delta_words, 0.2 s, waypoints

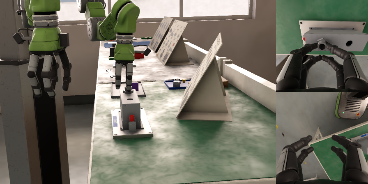R -218 205 874, 0 100 1, 26 -1 96, 52, tips 18 -34 147, 18 34 146, -18 34 147, -18 -33 146. L -59 289 1230, -7 100 0, 8 1 -100, 19, tips 19 17 146, 18 -18 147, -18 -6 142, -18 5 142. Base. Camera 412, -1 24 97, 100 3 0

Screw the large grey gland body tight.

R right 0 close 1i500500501m500500500r500500500 L away 3 cw 13 close 15t500483493i500526488m500511495r500489494 B500500500
